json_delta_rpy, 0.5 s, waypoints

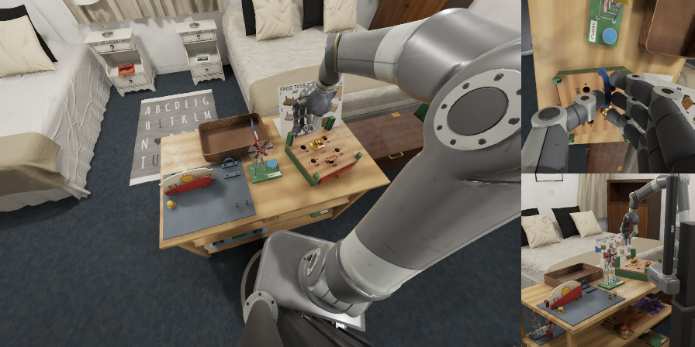R 569 135 352, 14 14 -98, 79 58 20, 7, tips 0 -16 175, 30 10 178, 0 14 178, -30 8 178. Camera 7 174 837, 51 13 -85, 25 -97 0

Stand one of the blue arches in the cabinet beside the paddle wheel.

{"arm": {"position": {"x": 86.3, "y": -146.5, "z": -101.9}, "rotation": {"roll": 0.4, "pitch": -0.1, "yaw": 2.6}, "grip": 0.00, "thumb": {"thumb_x": 0.0, "thumb_y": 2.1, "thumb_z": -0.7}, "index": {"index_x": 0.0, "index_y": 0.1, "index_z": 0.0}, "middle": {"middle_x": 0.0, "middle_y": -2.9, "middle_z": -0.9}, "ring": {"ring_x": 0.0, "ring_y": -0.1, "ring_z": 0.0}}}
